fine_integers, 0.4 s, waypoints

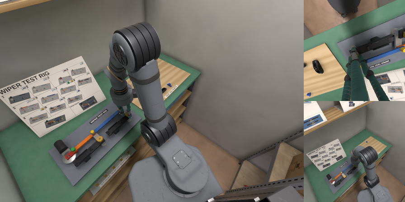R 440 130 86, 0 0 -100, -77 64 0, 26. Camera 11 143 732, 57 -21 -79, -35 -94 0
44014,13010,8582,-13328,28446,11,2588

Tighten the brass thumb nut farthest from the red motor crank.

44048,13039,8682,-8405,30270,4,41
